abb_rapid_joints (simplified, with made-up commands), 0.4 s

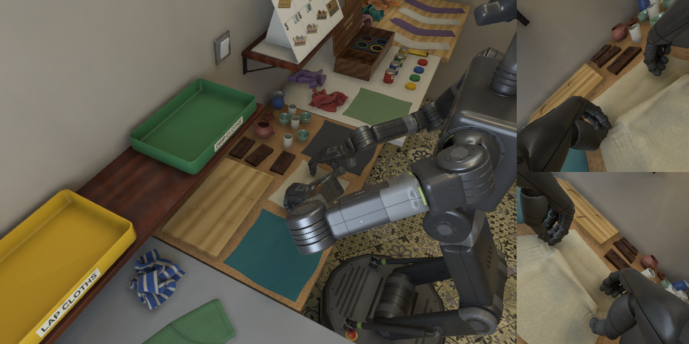R joints 15 29 -53 107 2 -64 49, 385 -86 15, 2 3 -100, 98 20 2, 52, tips 14 13 124, 21 81 125, 4 80 125, -13 81 122, -28 83 109. L joints 61 35 -111 105 9 -58 96, 403 92 15, 2 -3 -100, -98 19 -3, 0, tips 15 -49 121, 24 -54 124, 4 -55 125, -13 -51 122, -27 -53 109. Torso joints 374. Base. Camera 109 885 1047, 34 -60 -72, -87 -49 0
T_ROB_R: MoveAbsJ [14.6,28.7,-52.8,107.3,1.8,-64.3,48.8], v10, fine, tool0;
T_ROB_R: g_MoveTo 52.1;
T_ROB_R: Set_thumb [14.5,13.4,123.9];
T_ROB_R: Set_index [21.3,80.6,125.3];
T_ROB_R: Set_middle [3.6,80.5,125.2];
T_ROB_R: Set_ring [-12.6,81.5,121.8];
T_ROB_R: Set_little [-27.8,83.1,109.3];
T_ROB_L: MoveAbsJ [61.5,34.6,-111.2,104.8,9.3,-57.7,95.8], v10, fine, tool0;
T_ROB_L: g_MoveTo 0.0;
T_ROB_L: Set_thumb [14.9,-49.0,120.7];
T_ROB_L: Set_index [24.0,-53.9,124.2];
T_ROB_L: Set_middle [4.3,-55.2,124.5];
T_ROB_L: Set_ring [-12.6,-51.2,121.8];
T_ROB_L: Set_little [-27.2,-53.1,109.5];
Set_torso [373.5];
Set_base [0.0,0.0,0.0];

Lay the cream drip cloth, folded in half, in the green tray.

T_ROB_R: MoveAbsJ [14.3,28.5,-52.8,106.5,1.5,-63.5,48.9], v10, fine, tool0;
T_ROB_R: g_MoveTo 52.7;
T_ROB_R: Set_thumb [14.7,13.8,123.9];
T_ROB_R: Set_index [21.3,79.9,125.4];
T_ROB_R: Set_middle [3.6,79.9,125.2];
T_ROB_R: Set_ring [-12.6,81.7,121.9];
T_ROB_R: Set_little [-27.8,83.2,109.3];
T_ROB_L: MoveAbsJ [61.1,34.5,-111.2,104.5,9.0,-57.5,95.9], v10, fine, tool0;
T_ROB_L: Set_thumb [19.5,-72.8,106.7];
T_ROB_L: Set_index [20.1,-38.6,116.8];
T_ROB_L: Set_middle [4.8,-46.1,120.3];
T_ROB_L: Set_ring [-12.7,-51.1,121.9];
T_ROB_L: Set_little [-27.1,-53.0,109.5];
